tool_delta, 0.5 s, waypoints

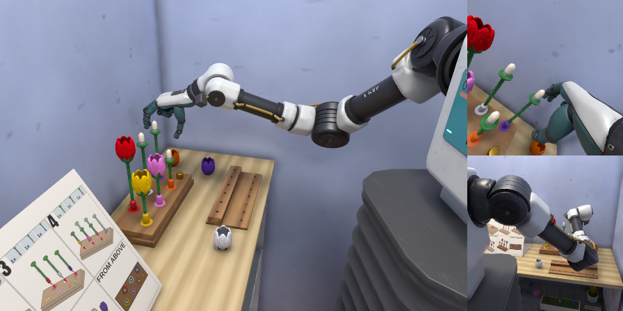R -193 420 921, -32 94 9, -94 -33 11, 71, tips 15 4 124, 24 89 125, 6 89 125, -10 40 66, -22 39 59. Base. Camera 597, 1 48 88, 100 -3 0

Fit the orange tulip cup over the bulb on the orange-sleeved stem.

R406474604506503509501t500500500i500500500m500500500r500500500l500500500 B500500500
